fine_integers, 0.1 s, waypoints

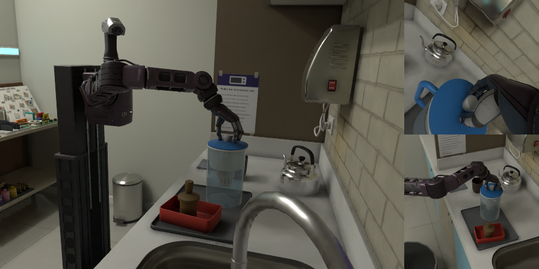R 619 -258 1111, 0 0 -100, 100 0 0, 38, tips 12 14 105, 18 64 105, 4 65 106, -10 65 102, -23 66 92. Camera 773 -1251 1360, -23 94 -23, 97 25 4
61929,-25845,111085,22157,22247,52,3760,1239,1417,10456,1812,6412,10520,358,6462,10561,-1034,6464,10225,-2292,6644,9188

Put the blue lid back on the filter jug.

61165,-25902,116040,22208,22257,5,8060,1239,-1083,10356,1812,8912,10420,350,8967,10584,-1037,8776,10247,-2292,8544,8688
